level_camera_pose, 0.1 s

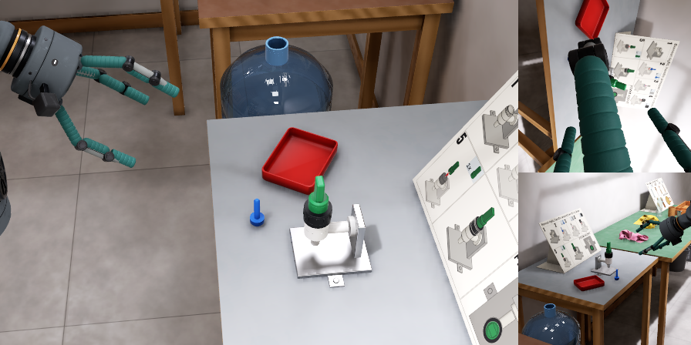R -163 712 798, 80 59 2, 35 -50 79, 128. Camera 936, 0 72 69, 100 1 0
R459678450580559502535450579128

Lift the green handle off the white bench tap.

R464678448580560502543441569128
